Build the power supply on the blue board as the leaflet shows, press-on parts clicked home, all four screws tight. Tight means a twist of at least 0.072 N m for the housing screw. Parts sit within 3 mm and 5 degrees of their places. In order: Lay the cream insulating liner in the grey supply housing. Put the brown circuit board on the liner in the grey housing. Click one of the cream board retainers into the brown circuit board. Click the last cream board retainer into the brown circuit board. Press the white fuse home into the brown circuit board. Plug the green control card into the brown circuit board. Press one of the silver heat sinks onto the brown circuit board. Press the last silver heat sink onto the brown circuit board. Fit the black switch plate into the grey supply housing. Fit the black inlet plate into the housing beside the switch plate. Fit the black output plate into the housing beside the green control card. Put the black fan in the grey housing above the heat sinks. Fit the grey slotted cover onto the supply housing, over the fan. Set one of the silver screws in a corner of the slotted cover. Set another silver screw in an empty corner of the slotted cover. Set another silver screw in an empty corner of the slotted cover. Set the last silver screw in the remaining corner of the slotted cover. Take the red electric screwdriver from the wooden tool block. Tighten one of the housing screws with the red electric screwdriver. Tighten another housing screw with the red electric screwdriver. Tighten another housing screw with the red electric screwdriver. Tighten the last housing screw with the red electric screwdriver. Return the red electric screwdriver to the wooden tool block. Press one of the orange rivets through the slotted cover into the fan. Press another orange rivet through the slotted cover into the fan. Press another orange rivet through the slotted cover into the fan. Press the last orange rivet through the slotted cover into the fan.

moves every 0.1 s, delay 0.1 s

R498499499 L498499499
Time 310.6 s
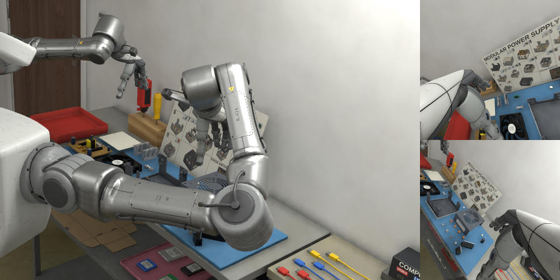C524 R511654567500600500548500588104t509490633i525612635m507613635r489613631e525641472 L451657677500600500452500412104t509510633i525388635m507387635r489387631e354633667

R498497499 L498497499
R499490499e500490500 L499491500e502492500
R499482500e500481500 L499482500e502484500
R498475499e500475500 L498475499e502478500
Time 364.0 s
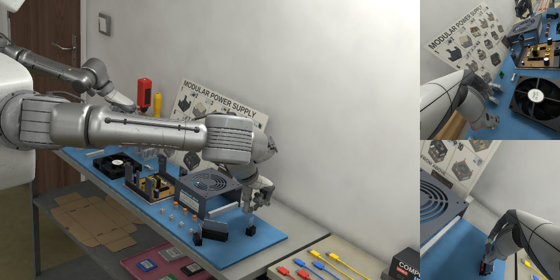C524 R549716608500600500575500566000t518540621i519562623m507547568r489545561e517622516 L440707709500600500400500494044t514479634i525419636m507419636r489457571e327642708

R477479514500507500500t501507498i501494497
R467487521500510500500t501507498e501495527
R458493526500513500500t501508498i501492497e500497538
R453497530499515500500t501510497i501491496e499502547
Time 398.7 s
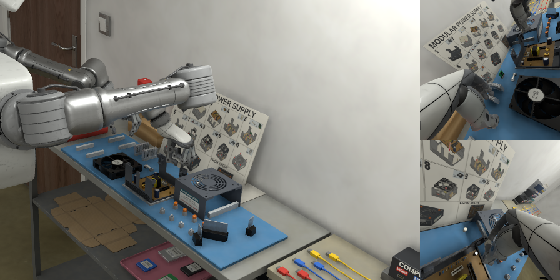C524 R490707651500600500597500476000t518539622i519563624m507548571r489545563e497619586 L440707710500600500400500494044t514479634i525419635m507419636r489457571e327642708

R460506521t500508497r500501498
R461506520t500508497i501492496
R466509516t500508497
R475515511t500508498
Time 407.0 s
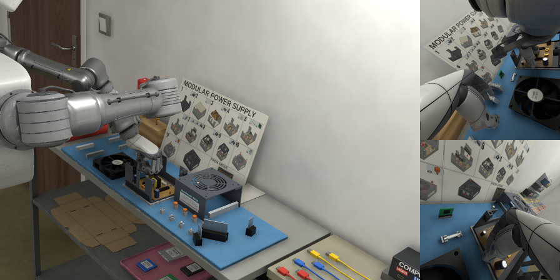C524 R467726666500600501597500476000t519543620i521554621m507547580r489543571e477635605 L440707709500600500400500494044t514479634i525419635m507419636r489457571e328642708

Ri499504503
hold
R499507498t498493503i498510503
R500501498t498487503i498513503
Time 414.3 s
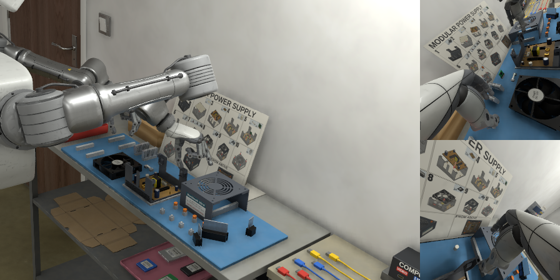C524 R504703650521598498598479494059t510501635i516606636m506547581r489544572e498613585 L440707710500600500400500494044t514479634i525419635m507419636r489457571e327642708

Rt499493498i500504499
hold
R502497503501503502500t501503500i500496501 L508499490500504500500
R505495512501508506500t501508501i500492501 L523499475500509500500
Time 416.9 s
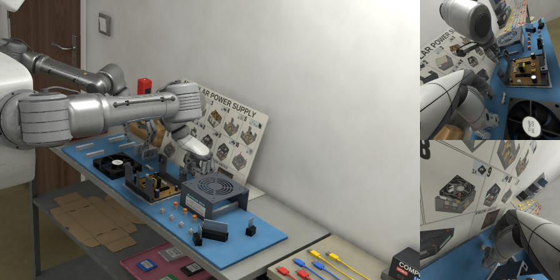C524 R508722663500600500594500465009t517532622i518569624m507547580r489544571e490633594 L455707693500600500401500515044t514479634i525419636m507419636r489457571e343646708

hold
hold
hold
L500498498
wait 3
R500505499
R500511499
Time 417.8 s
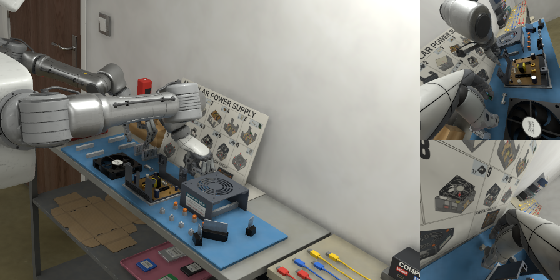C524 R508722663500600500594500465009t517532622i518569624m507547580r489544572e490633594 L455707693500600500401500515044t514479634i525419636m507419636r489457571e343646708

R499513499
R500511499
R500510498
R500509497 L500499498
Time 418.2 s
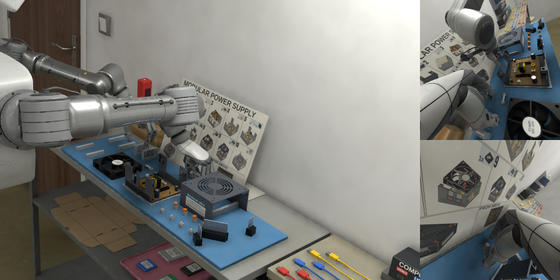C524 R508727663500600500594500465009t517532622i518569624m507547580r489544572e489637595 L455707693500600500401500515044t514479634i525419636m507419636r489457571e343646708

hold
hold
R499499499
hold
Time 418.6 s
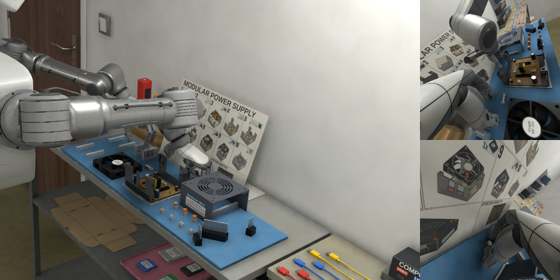C524 R508729663500600500594500465009t517532622i518569624m507547580r489544572e488638595 L456707693500600500401500515044t514479634i525419636m507419636r489457571e343646708

Rt500501500i500498500
Rt500504500i500495500
hold
Rt501504500i501495500
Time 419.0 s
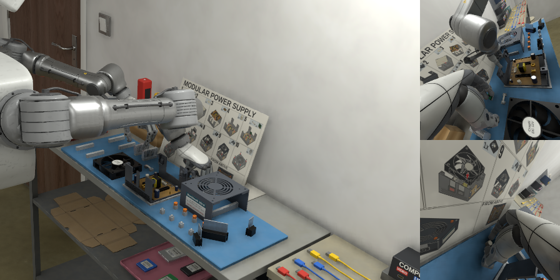C524 R508729663500600500594500465006t517534622i518566624m507547580r489544572e488638595 L455707693500600500401500515044t514479634i525419636m507419636r489457571e343646708

Rt501504500i501495500
Rt501504500i501495500
Rt500501500i500499499
Rt500503499i500496498m500501499r500500499
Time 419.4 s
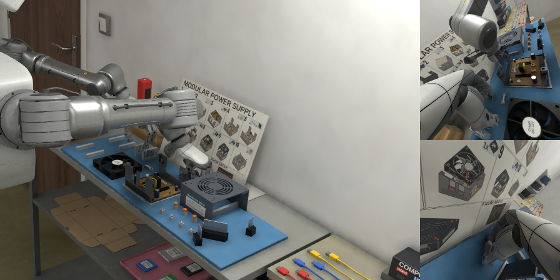C524 R508729663500600500594500465001t518538622i519563625m507546580r489544572e488638595 L455707693500600500401500515044t514479634i525419636m507419636r489457571e343646708

Rt501506498i501493496m500500497r500500497
Rt500508497i501491496m500500496
Rt500508497r500500497
Rt500509497i501492496m500500497r500500497
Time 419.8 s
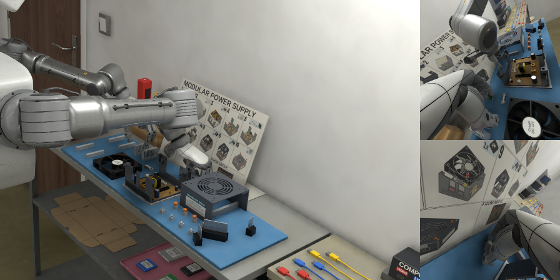C524 R508729663500600500594500465000t518538622i519561623m507547577r489544569e488638595 L456707693500600500401500515044t514479634i525419636m507419636r489457571e343646708

Rt501509497m500500497r500500497
Rt501509497m500500497r500500497
R500498498t500508497m500500497r500501497
R500495498t500508497m500500497r500501497
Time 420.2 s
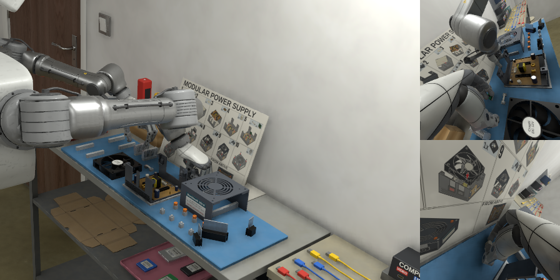C524 R508729663500600500594500465000t518538622i519561623m507547573r489544565e488638595 L456707693500600500401500515044t514479634i525419636m507419636r489457571e343646708

R500491498t500508497m500500497r500501497
R500485499t500508497m500500497r500501497
R500479499t500508498m500501497
R500473498t500508498r500501498
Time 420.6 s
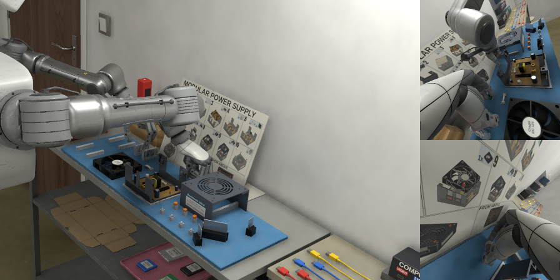C524 R508725663500600500594500465000t518539621i519561623m507547570r489545561e489636594 L456707693500600499401500515044t514479634i525419636m507419636r489457571e343646708

R500467498t500508498m500501499r500501499
R498466496500499500500t500508497m500501499
R495469494500498500500t500509497
R489476488499496500500t500509497
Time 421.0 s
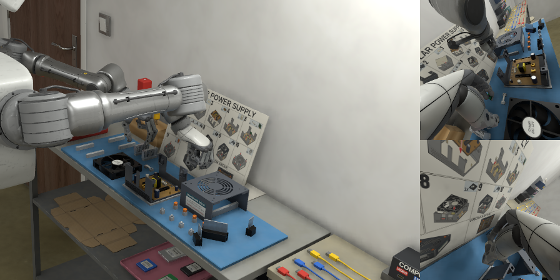C524 R508712663500600501594500466000t518538622i519561623m507548568r489546560e492628592 L456707693500600499401500515044t514479634i525419636m507419636r489457571e343646708

R483482482499493500500t500508497
R477489474499490501500t500508497
R472493469500489501500t500508497
R471498468500489501500t500508497
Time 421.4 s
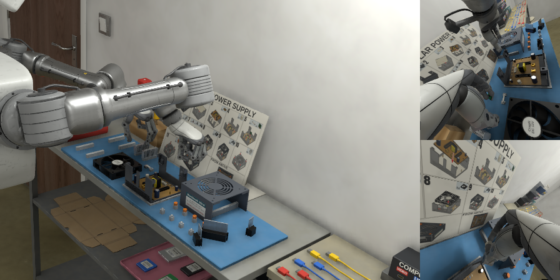C524 R500706655500600500597500477000t518539622i519561623m507549567r489546560e497619587 L455707693500600499401500515044t514479634i525419636m507419636r489457571e343646708

R473503470499489500500t500508498
R478508476499491500500t500508498
R483513482499493501500t500508497e504510496
R490519489499496501500t500508497
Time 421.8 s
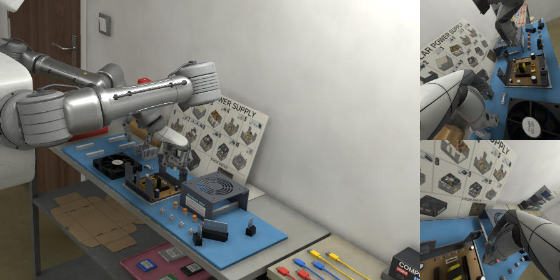C524 R489708645501600501600499491000t518538622i519561623m507549567r489546560e500616581 L455707693500600500401500515044t514479634i525419635m507419636r489457571e343646708

R495524493t500509497
R498526496t500508497
R499524498t500508497
R500515498t500508497
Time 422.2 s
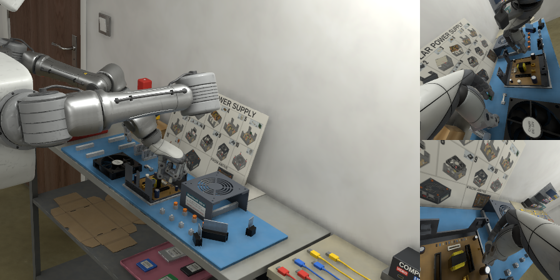C524 R487718643500600500600500493000t518539622i519561623m507549567r489546560e501622582 L456707693500600500401500515044t514479634i525419636m507419636r489457571e343646708

Rt500508498
Rt500508498
R499499499t500508498
Rt500508497
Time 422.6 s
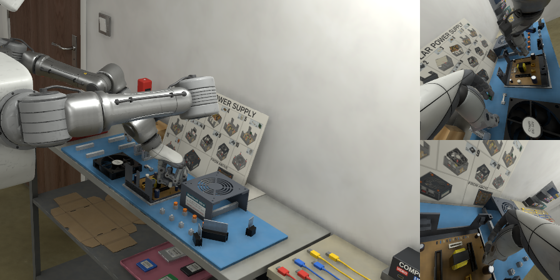C524 R487720642500600500600500493000t518538622i519561623m507549567r489546560e500625582 L455707693500600500401500515044t514479634i525419636m507419636r489457571e343646708

Rt500509497
R500500498t500509497
R501503499t500508497
R501507500t500508497
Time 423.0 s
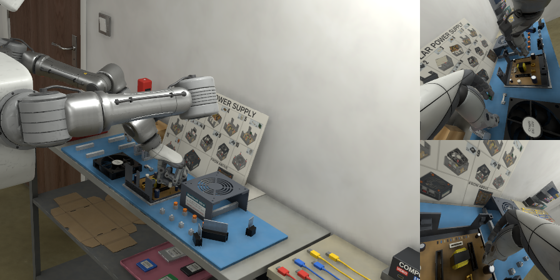C524 R487721643500600500600500493000t518539622i519561623m507549567r489546560e500625582 L455707693500600500401500515044t514479634i525419636m507419636r489457571e343646708

R501508501t500508497
R500507500t500508497
Rt500508497
R500501498t500508498
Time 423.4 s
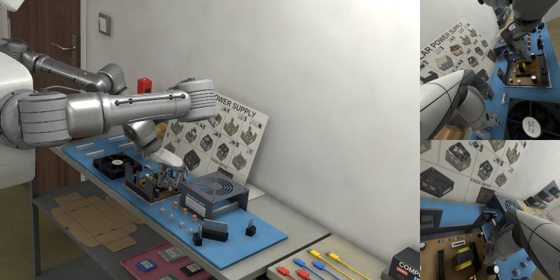C524 R487724643500600500600500493000t518539621i519561623m507549567r489546560e500627583 L456707693500600500401500515044t514479634i525419636m507419636r489457571e343646708

Rt500508498
Rt500508498
Rt500509497
R500500499t500509497
R500501499t500509497
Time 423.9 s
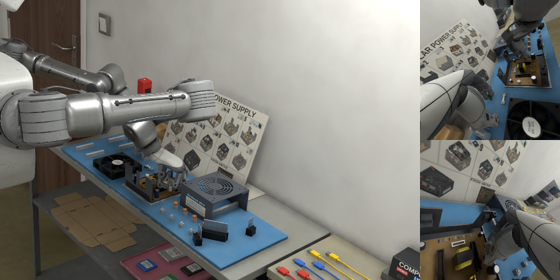C524 R487724643500600500600500493000t518538622i519561623m507549567r489546560e500628583 L456707693500600500401500515044t514479634i525419636m507419636r489457571e343646708

R500501498t499508497
R500501498t499508497
R500501498t499509497
R500501499t499508497
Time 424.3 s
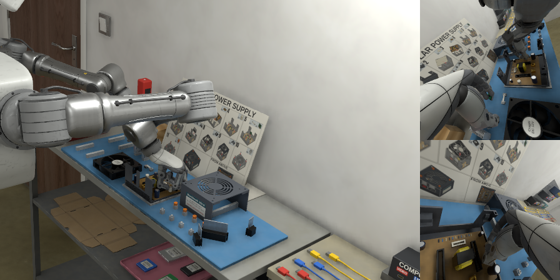C524 R487725643500600500600500493000t518539622i519561623m507549567r489546560e500628583 L455707693500600500401500515044t514479634i525419636m507419636r489457571e343646708

R499501499t499508497
Rt499508497
Rt499508497
Rt499508497
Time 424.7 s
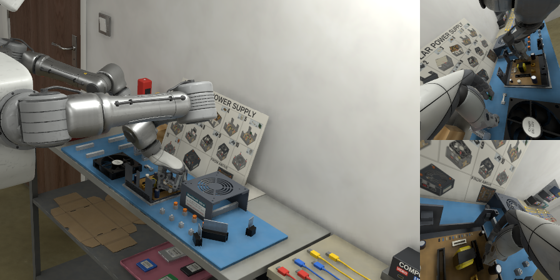C524 R487726643500600500600500493000t518539621i519561623m507549567r489546560e499629583 L455707693500600500401500515044t514479634i525419636m507419636r489457571e343646708

Rt499508497
Rt499508498
R500500499t499508498
R500501499t499508497
R500501498t499509497
Rt499509497
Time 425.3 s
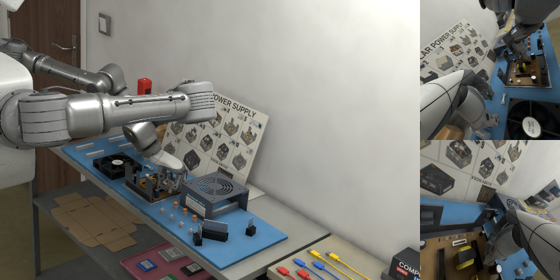C524 R487726643500600500600500493000t518538622i519561623m507549567r489546560e499629583 L455707693500600500401500515044t514479634i525419636m507419636r489457571e343646708

Rt499509497
Rt499509497
Rt499509497
Rt499506498i501494498
Rt500502499i501498499
Rt500499500i500501500
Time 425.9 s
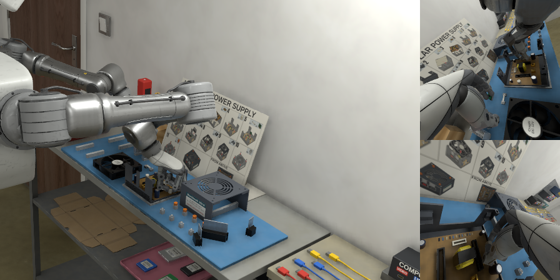C524 R487726643500600500600500493000t518538622i519562624m507549567r489546560e499629583 L455707693500600500401500515044t514479634i525419636m507419636r489457571e343646708

hold
Rt500499500
Rt500499500i500501500
Rt500498500i500502500
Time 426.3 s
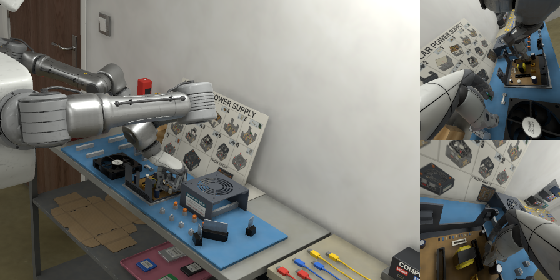C524 R487726643500600500600500493003t517537622i519563624m507549567r489546560e499629583 L455707693500600500401500515044t514479634i525419636m507419636r489457571e343646708

hold
Ri500502500m500499502r500499502
R500497499t500501500m500499506r500499505
R500493499t500501500m500499506r500497507
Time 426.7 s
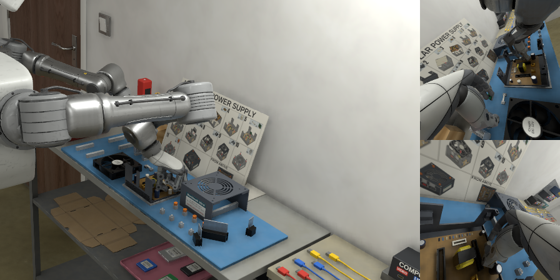C524 R487726643500600500600500493006t517535622i519565624m507548568r489546560e499629583 L455707693500600500401500515044t514479634i525419636m507419636r489457571e343646708

R500491499t500500501m500500507r500498507
R499492499m500500506r500499506
R499495499t500499500m500500506
R500497499
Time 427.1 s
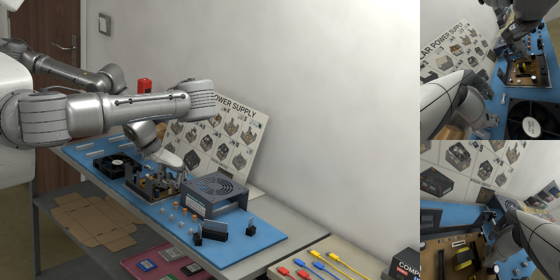C524 R487724643500600500600500493005t517535623i519566624m507547576r489543569e500627583 L455707693500600500401500515044t514479634i525419636m507419636r489457571e343646708

Ri499500500r500500501
hold
R500499498t500502500i500498500
Rt501505500i501495500
Ri501494500
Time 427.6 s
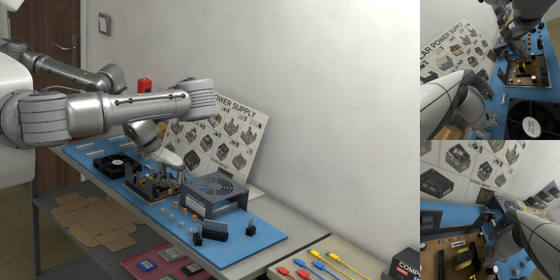C524 R487723643500600500600500493005t517536622i518565624m507547580r489544571e500627583 L456707693500600500401500515044t514479634i525419636m507419636r489457571e343646708

Rt501505500i501494500
Rt501505500i501494500
Rt501505500i501494499
Rt501505500i500496499
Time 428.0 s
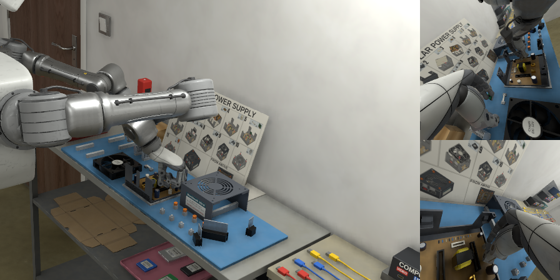C524 R487723643500600500600500493000t518542622i520558624m507547580r489544571e500627583 L455707693500600500401500515044t514479634i525419636m507419636r489457571e343646708

Rt500503499i500497498
Rt500504498i500495497m500500496r500500497
Rt500503499i500496498
Rt500503499i501496499r500500497
R500502499m500500497r500501497
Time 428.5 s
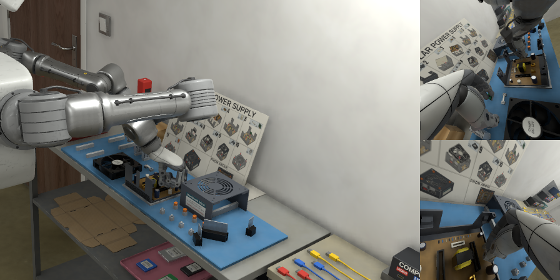C524 R487723643500600500600500493000t519544622i520556623m507548577r489544569e500627583 L455707693500600500401500515044t514479634i525419636m507419636r489457571e343646708

R500504499
R500505498i500497498
R500504498r500500499
R499505498500499500500t500502499
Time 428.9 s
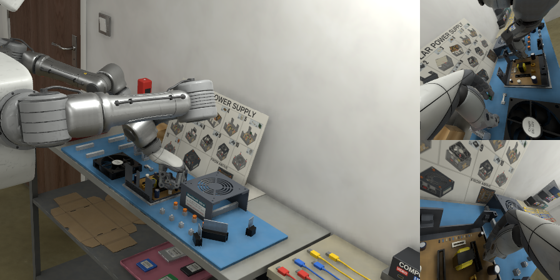C524 R487724643500600500600500493000t518543622i520555624m507548574r489545566e500628583 L455707693500600500401500515044t514479634i525419636m507419636r489457571e343646708

R499507498t501506498i501495498
R499508498t503514494i503487493
R499510498t502522490i504480488m500500498r500501498
R500511497t502522490m500500497r500501497
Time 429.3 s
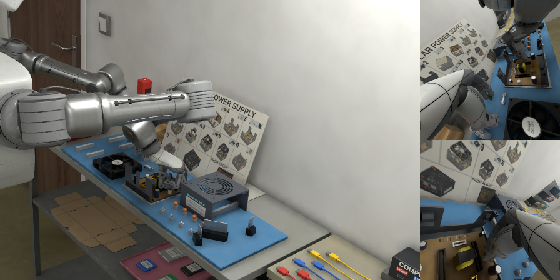C524 R487725644501600500600500494000t519544621i520555622m507548574r489544565e499628583 L455707693500600500401500515044t514479634i525419636m507419636r489457571e344646708

R500512497t502522491m500500497
Rt502522491m500500497r500501497
Rt502522491m500500497
Rt502522491m500501498
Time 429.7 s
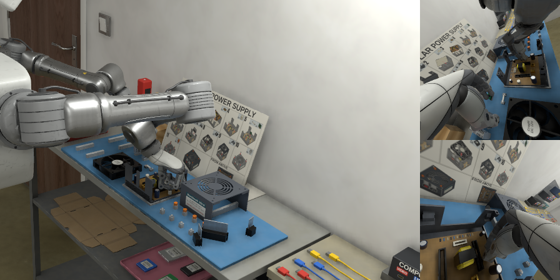C524 R487726644501600501600499494000t519544620i521553621m507548571r489546562e499629583 L455707693500600500401500515044t514479634i525419636m507419636r489457571e344646708

Rt502522491m500501498
Rt502521492i503483490
R500505497t501514495i502490494m500500502r500499502
R500498497t499500500i499504500m500498508r500498506
R500489498t498490502i498514503m500499507r500498508 L501499499
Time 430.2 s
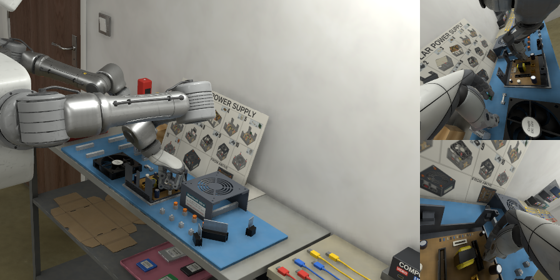C524 R487726644500600500600500494000t519544620i521553621m507549568r489546561e499629583 L455707693500600500401500515044t514479634i525419636m507419636r489457571e344646708

R499478498t498489502i498514503m499499509
R499467498r500499505
R499462498i499504500
R499461499m500500502
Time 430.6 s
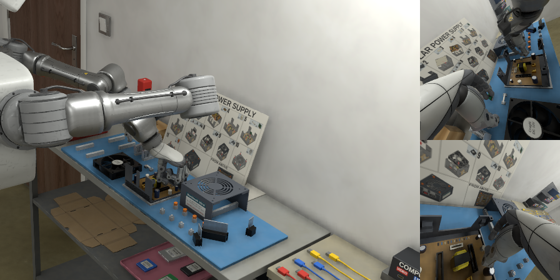C524 R487718643500600500600500494007t517534622i518567624m507547579r489544569e500623582 L456707693500600499401500515044t514479634i525419636m507419636r489457571e344646708

R500464499
R500478499
R500492498
R500499498
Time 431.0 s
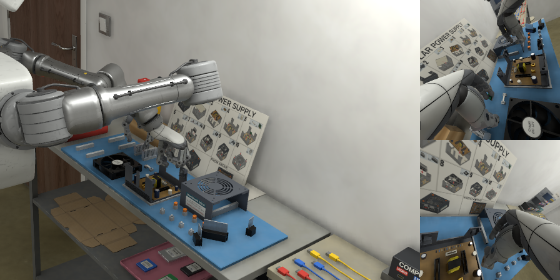C524 R487704643500600500600500494009t517533623i518569623m507547580r489543571e501614580 L456707693500600500401500515044t514479634i525419636m507419636r489457571e344646708

hold
hold
Lt499503501i499495501m500505498
Lt498512502i497485502m499519486
Lt496523501i493476500m499532465
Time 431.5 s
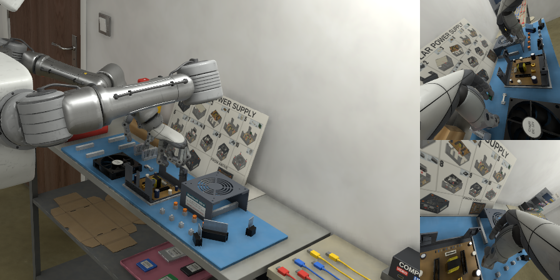C524 R487704643500600500600500494009t517533623i518569623m507547580r489543571e501614580 L456707693500600500401500515045t513481634i525416636m506422634r489457571e344646708

Lt496526499i494478499m500526455
Lt497519497i494484497m501513462
Li497492498m501502484
Lm501501493
